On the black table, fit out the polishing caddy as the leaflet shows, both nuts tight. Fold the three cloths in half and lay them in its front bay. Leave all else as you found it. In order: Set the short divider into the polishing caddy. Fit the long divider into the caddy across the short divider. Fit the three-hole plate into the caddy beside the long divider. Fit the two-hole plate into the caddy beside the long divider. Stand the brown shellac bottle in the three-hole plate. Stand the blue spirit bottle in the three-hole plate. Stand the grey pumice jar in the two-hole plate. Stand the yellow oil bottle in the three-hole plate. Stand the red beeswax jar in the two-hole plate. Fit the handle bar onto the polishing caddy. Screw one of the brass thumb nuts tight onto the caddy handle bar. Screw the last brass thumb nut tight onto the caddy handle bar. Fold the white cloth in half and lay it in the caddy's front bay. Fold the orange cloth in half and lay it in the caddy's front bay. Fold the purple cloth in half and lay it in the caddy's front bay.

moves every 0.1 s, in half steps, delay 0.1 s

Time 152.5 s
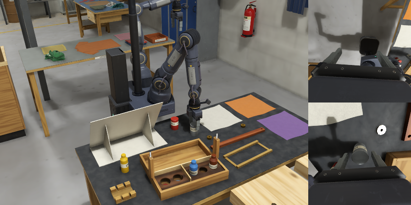C529 R554753631500600499536499407073e545617635 L541649809500600500539500408110e468607787

R498500501
hold
hold
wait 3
R498500497
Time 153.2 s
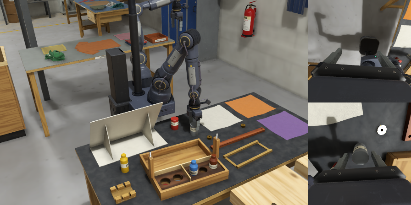C529 R554754631500600499536499407073e545617635 L541649809500600500539500408110e468607787

hold
hold
hold
R498498501500500500497
hold
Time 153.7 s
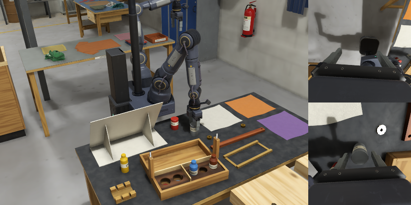C529 R554754631500600499536499407073e545617634 L541649809500600500539500408110e468607787

hold
R497500499500500500497
hold
R497500499500500500497
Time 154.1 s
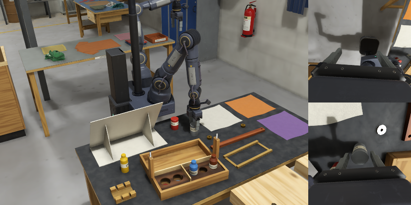C529 R554754631500600499536500407067e545617634 L541649809500600500539500408110e468607787

hold
R497498499501500497497
hold
R498498501500500500497
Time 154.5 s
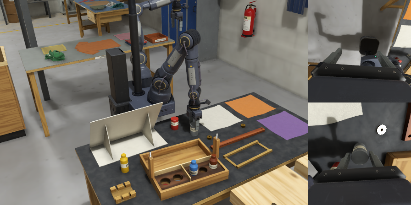C529 R553754631501600500536499407061e545617634 L542649809500600500539500408110e468607787

R500500500
R500500500500500500497
hold
R497498499500500500497
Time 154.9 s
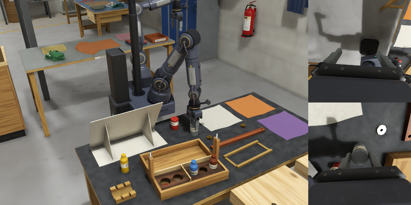C529 R554754631500600500536500407055e545617634 L542649809500600500539500408110e468607787

hold
R497498499500500500497
hold
R498500501500500500497
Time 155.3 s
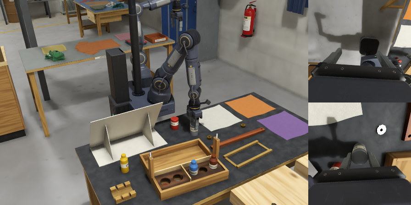C529 R553754631500600499536500407049e545617634 L541649809500600500539500408110e468607787

hold
R498500501500500500497
R497500499500500500497
R497500499500500500497
R497500499500500500497
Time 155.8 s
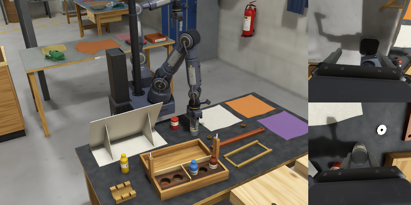C529 R553754631500600499536500407048e545617634 L541649809500600500539500408110e468607787

hold
hold
R497494499
R497488499
R500478500
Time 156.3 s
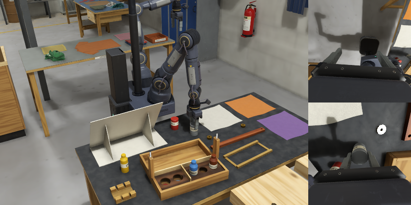C529 R553753631500600500536500407048e544616635 L542649808500600500539500408110e468607787

R499468498
R497456499
R497446499
R494442494
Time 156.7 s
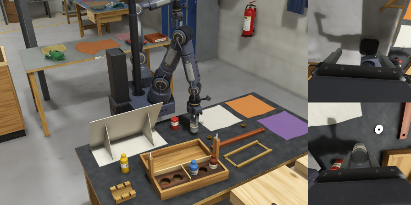C529 R553744631500600499536500407048e532611637 L541649809500600500539500408110e468607787

R490442483
R478454462
R466468439
R458480425
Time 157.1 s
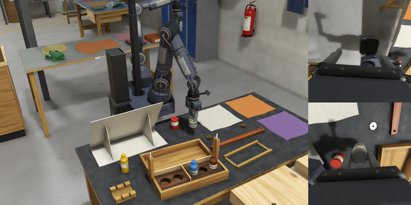C529 R549735624500600500536500407048e517607639 L541649809500600500539500408110e468607787

R455482420
R453484416
R455484417
R454486415
